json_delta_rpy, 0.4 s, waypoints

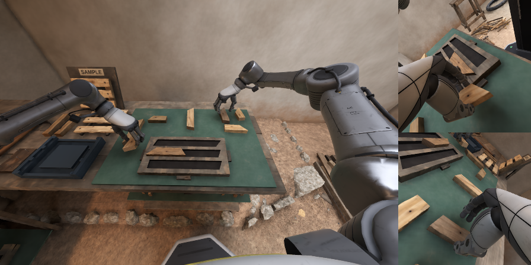R 733 -257 66, 0 0 -100, 4 100 0, 51, tips 13 17 134, 26 84 136, 7 85 136, -11 43 71. L 561 212 82, 0 0 -100, 36 93 0, 34, tips 15 -26 134, 26 -76 135, 7 -76 135, -11 -45 61. Base. Head -9 45. Camera 136 -12 524, 69 -11 -71, -16 -99 0

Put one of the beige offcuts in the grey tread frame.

{"right": {"position": {"x": 0.4, "y": -0.1, "z": -0.1}, "thumb": {"thumb_x": 0.1, "thumb_y": -0.2, "thumb_z": -0.1}, "index": {"index_x": 0.0, "index_y": 0.2, "index_z": 0.0}, "middle": {"middle_x": 0.0, "middle_y": 0.1, "middle_z": 0.0}, "ring": {"ring_x": 0.0, "ring_y": 0.0, "ring_z": -0.4}}, "left": {"position": {"x": -31.7, "y": -71.2, "z": 5.3}, "rotation": {"roll": 0.0, "pitch": 0.0, "yaw": -17.5}, "grip": 0.19, "thumb": {"thumb_x": 3.0, "thumb_y": -35.1, "thumb_z": -12.3}, "index": {"index_x": -2.1, "index_y": 17.9, "index_z": -5.0}, "middle": {"middle_x": -0.8, "middle_y": 17.8, "middle_z": -6.3}, "ring": {"ring_x": 0.0, "ring_y": -2.0, "ring_z": -1.0}}, "base": {"forward": 0.1, "left": 0.2, "turn_left": 0.0}}
